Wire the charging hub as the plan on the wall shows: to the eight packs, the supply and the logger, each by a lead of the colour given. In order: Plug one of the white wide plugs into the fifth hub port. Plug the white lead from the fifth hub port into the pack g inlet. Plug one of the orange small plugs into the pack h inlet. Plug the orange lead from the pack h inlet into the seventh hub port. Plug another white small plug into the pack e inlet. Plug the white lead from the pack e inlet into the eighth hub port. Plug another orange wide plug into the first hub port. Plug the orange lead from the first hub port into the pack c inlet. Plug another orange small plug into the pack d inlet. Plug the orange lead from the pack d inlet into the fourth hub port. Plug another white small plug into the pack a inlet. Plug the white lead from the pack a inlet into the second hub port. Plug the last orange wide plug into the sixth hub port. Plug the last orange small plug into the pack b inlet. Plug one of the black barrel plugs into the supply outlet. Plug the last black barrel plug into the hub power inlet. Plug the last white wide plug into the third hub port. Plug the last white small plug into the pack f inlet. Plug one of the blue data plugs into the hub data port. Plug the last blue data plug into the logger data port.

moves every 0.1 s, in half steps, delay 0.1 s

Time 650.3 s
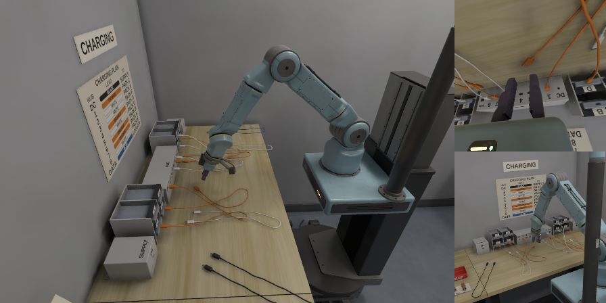C532 R471662454463593504490500400023e540551454

R491500495500534500500
R491500495500534500500
R491500495502532501500
R492500493502532501500
R492500493500534500500
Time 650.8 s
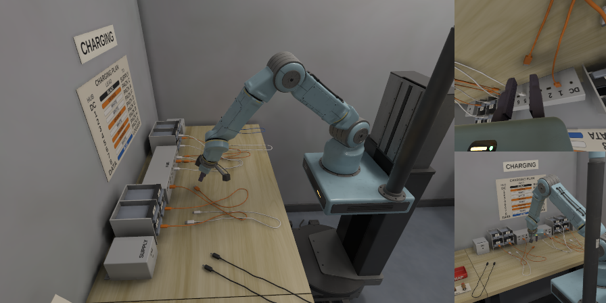C532 R468662452466593516459501409023e541555441

R491500495500534500500
R492502493500532500500
R492500493500532500500
R494500493500532500500
R493502495500530500500
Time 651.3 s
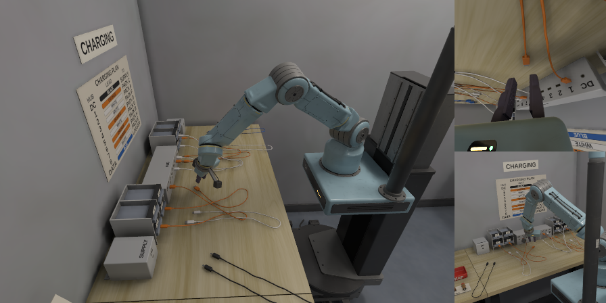C532 R466662451472593525435501424023e541560433

R492512499500522500500
R492520503500512500500
R496516505
hold
hold
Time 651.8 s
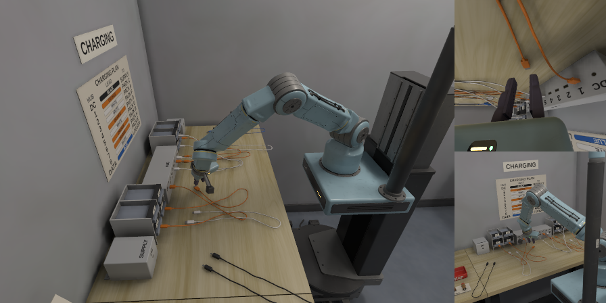C532 R465665451477593529423501436023e539566429

R496514505
R492530510500498500500
R491538514
R491536512
R491536512
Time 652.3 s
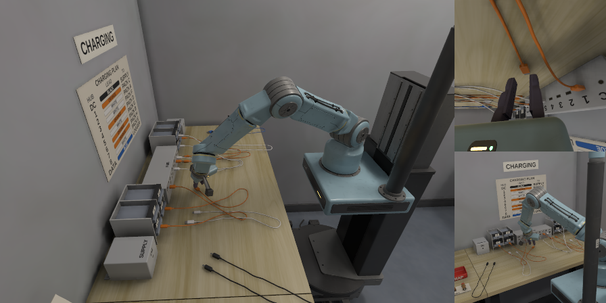C532 R463670452477593529423501436023e536569430

R492532510
R497518507
R501506503
hold
R500500500
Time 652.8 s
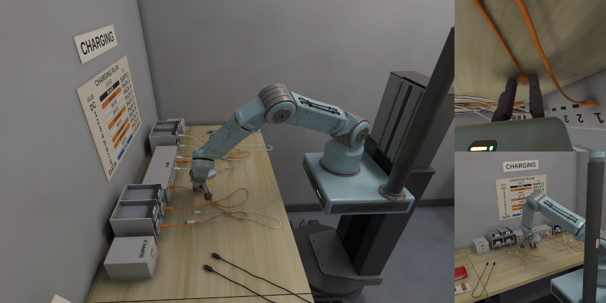C532 R462677455477593529423501436023e533574431

R500500500500500500477
hold
hold
hold
hold
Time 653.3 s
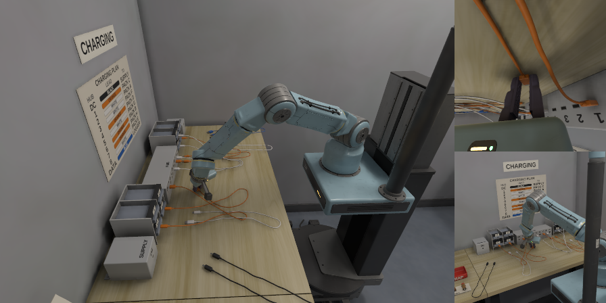C532 R462677455477593529423501436015e533574431

hold
hold
hold
R507480494
R511456487
R517432479
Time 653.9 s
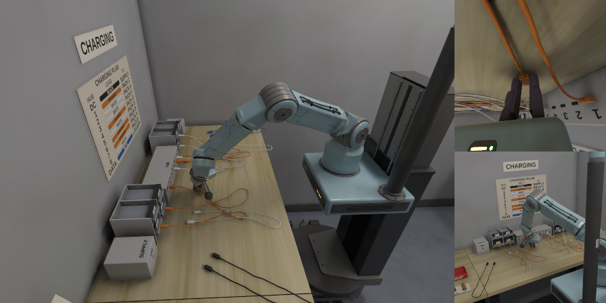C532 R463674454476593529423501436014e534572431

R519426479500498500500
R507438492500486500500
R493460508500476500500
R481484521500470500500
R478496524500466500500
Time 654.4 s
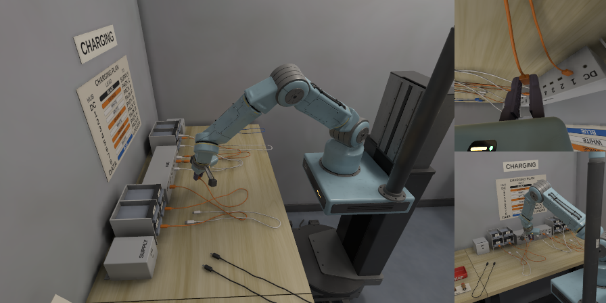C532 R464659453472593525435501424014e540559435

R477498527500464500500
R476500529500464500500
R477500527500464500500
R475500527500464500500
R477500527500464500500
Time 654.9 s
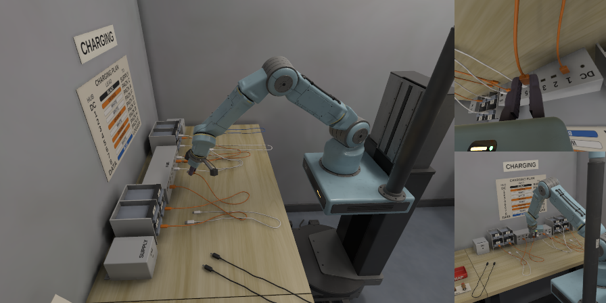C532 R458659460466593515462501408014e537558448

R477500527498466499500
R476498529498464499500
R477500527500466500500
R478506524499470502500
R478512517499478502500
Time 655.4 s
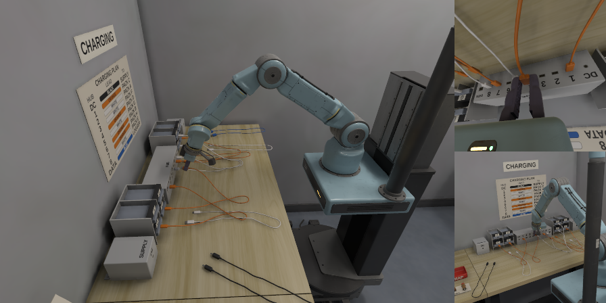C532 R451659467463593502496500400014e532560470

R480522512500486500500
R481528504
R483530500
R483524500
R491514501
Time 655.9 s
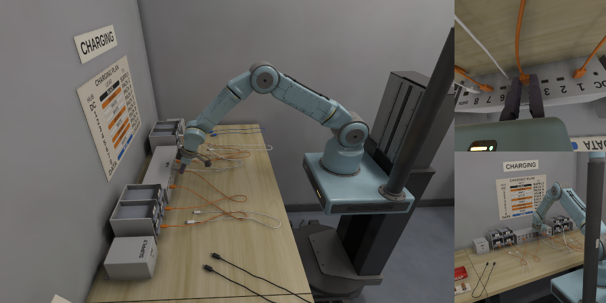C532 R445666469463593499502500400014e527567473

R498506499
hold
hold
hold
R496500500
R491500501
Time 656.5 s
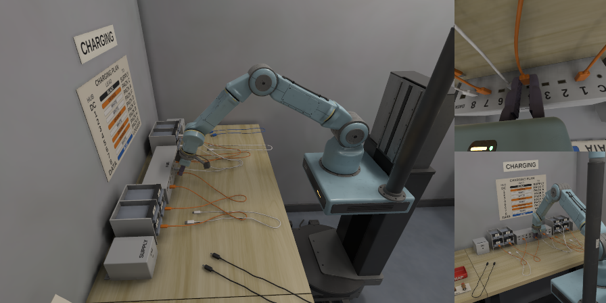C532 R445667469463593499502500400014e527568473

R489500500
R490500498
R490500498
R489500500
R491500501
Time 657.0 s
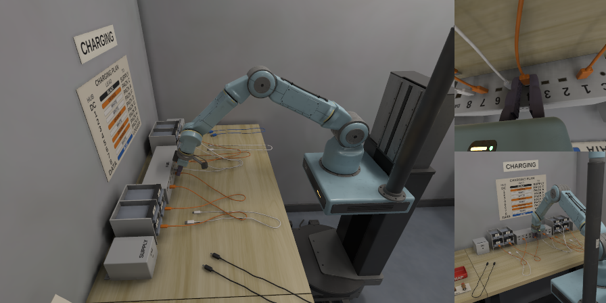C532 R442667469463593499502500400014e526570473

R489500500
R487500499
R485500501
R483500500
hold
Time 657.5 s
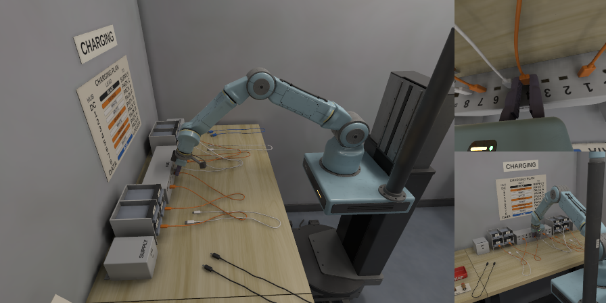C532 R441667469464593499502500400014e525572473

R487500499
R487500499
R485500499
R483500500
R498502499500500500500
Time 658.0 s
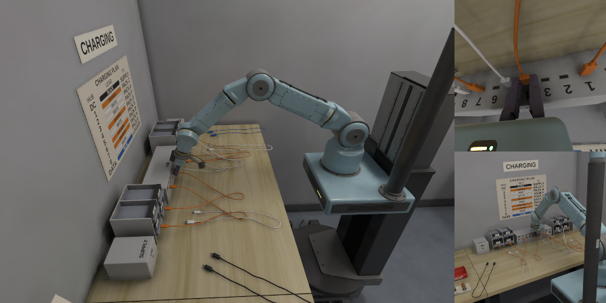C532 R440666469465594499501500400014e524572473

R498502499501500503500
hold
hold
hold
hold
R498500499499498502500
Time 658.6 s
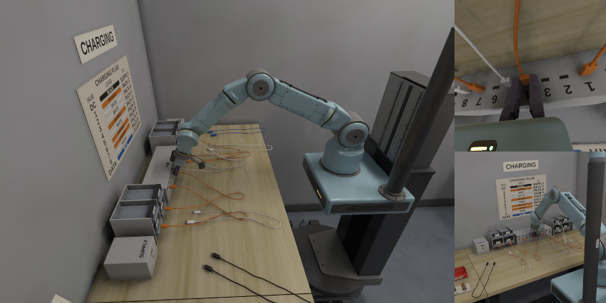C532 R440667469464593500501500400014e525572473

hold
R500500500
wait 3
R503500499
hold
hold
R503500499500500500510
R501500496500500500504
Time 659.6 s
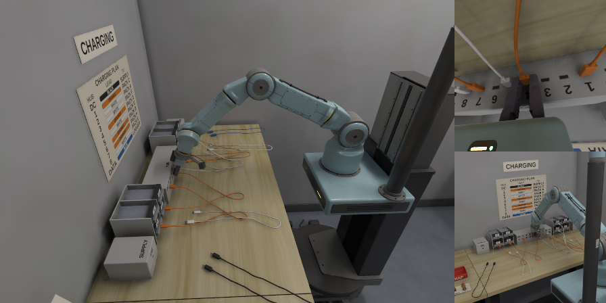C532 R440667469463593499502500400014e525571473

hold
R500500500
hold
hold
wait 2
R507484498
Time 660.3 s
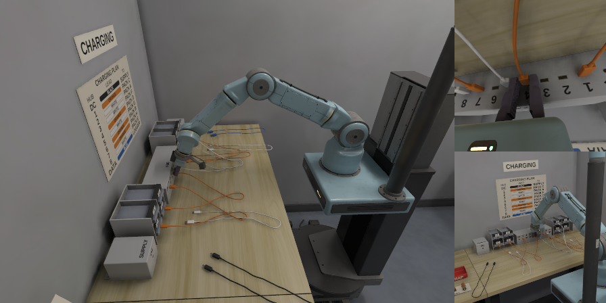C532 R440667468463593499502500400018e525571473

R515468495
R524468481
R533478463
R544490440501498498500
R551496423
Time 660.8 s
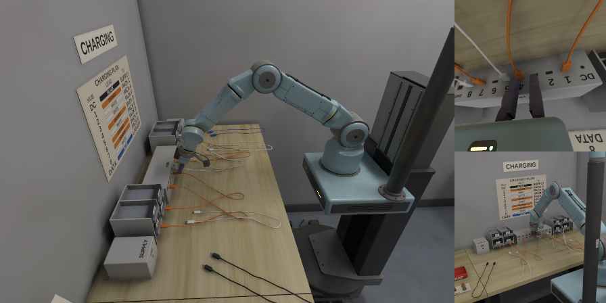C532 R447660462463593500502500400018e529564470

R550500419500498500500
R553500417
R553500422
R552500419500498500500
R552500419
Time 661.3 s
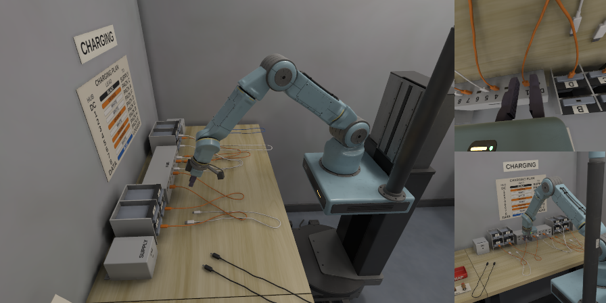C532 R461660440463593499504501400018e536556453

R552502419
R543512427501498498500
R532522439
R512530464
R498530484
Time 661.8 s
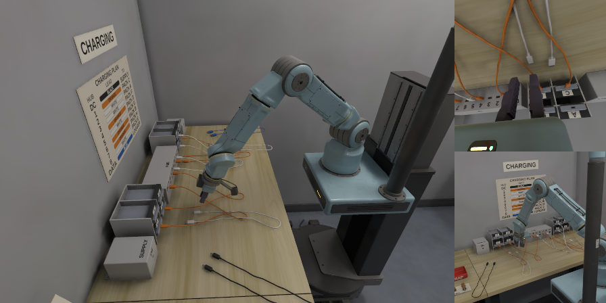C532 R472664421464593499505501400018e543556435

R492518499
hold
R500500500
R500500500
R501500498
R504502484
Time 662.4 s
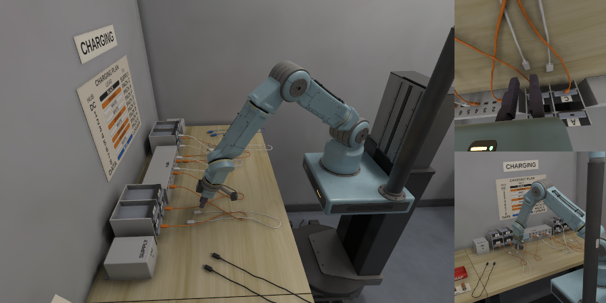C532 R471667420464593499505501400018e542558435

R504506474499498502500
R498522478
R488536493
R483536504
R486524510
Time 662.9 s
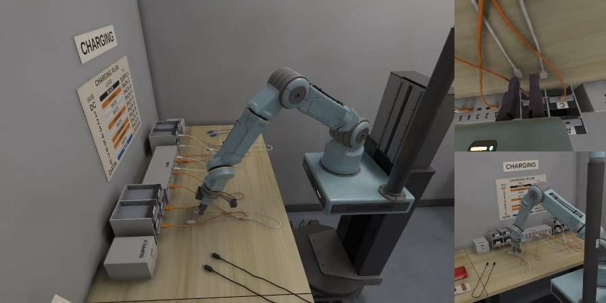C532 R470673417463593498506501400018e539563431

R489510517
R492506521
R493510512
R492516503
R495512502
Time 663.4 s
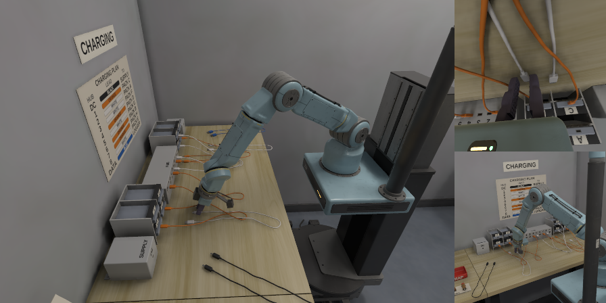C532 R467676420463593498506500400018e537565434

R499504504
hold
hold
R500500500500500500482
hold
hold
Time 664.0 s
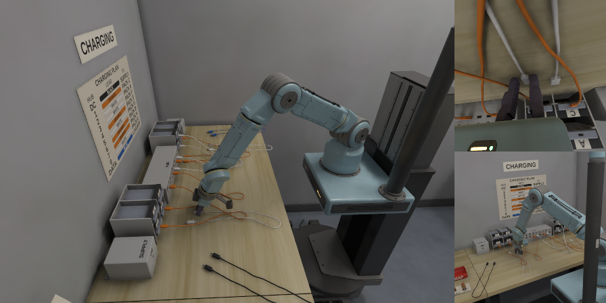C532 R467677421463593498506500400017e536566434

hold
hold
hold
hold
hold
R505490487
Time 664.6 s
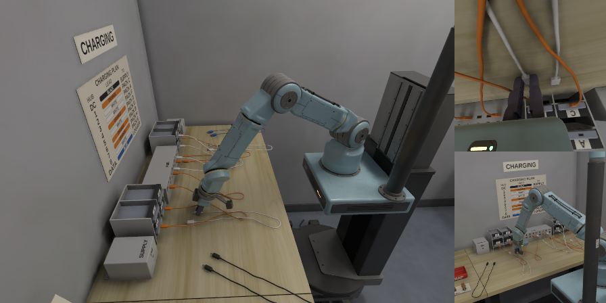C532 R467677421463593498506500400011e536566434

R512478475
R520456480
R528440494
R532428499
R530426499
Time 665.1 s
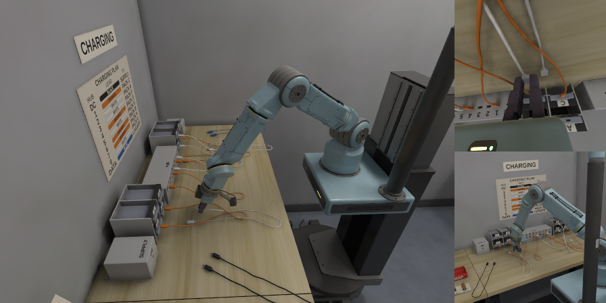C532 R472666417463593498506500400011e544556433

R515432489
R490444475501502498500
R456468458501504498500
R430488443
R421502438500502500500
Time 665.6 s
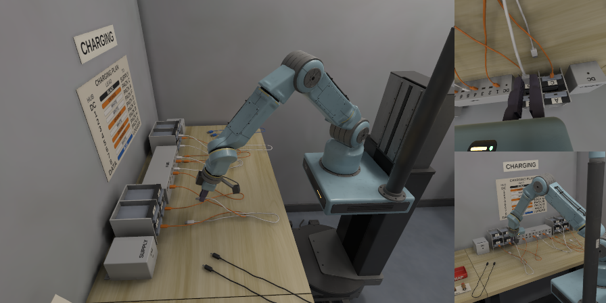C532 R469652410464593499504501400011e546555431

R422502440500504500500
R430502454
R439504468
R453504484
R462504494
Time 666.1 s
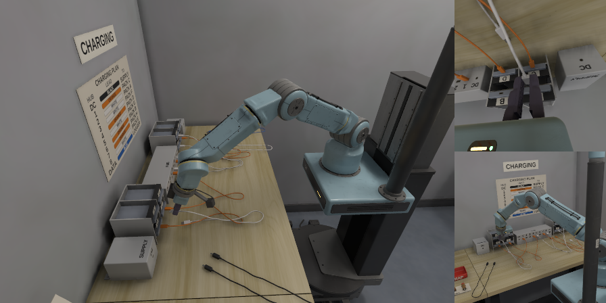C532 R451652398464593500502501400011e538570426

R477502500
hold
R501500498499502502500
hold
R500500500500500500500
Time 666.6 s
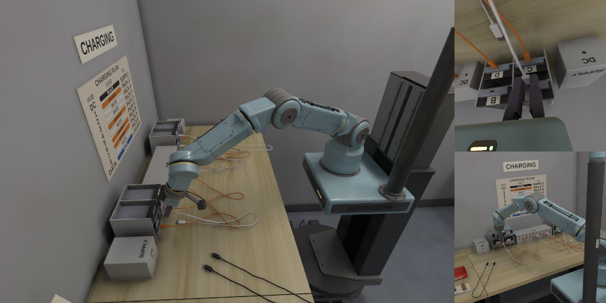C532 R446653397463593500502501400011e535575426

hold
hold
R496500500
R491500501
R491500501
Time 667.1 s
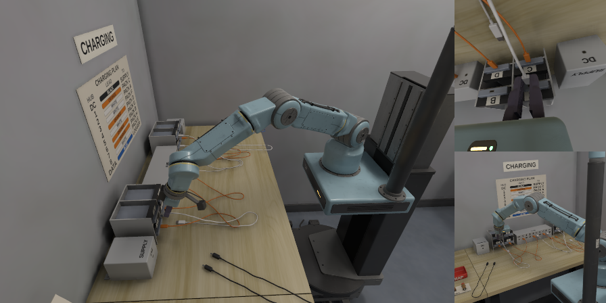C532 R445653397463593500502501400011e534576426

R491500501
R491500501
R492500499
R492500499
R489500500
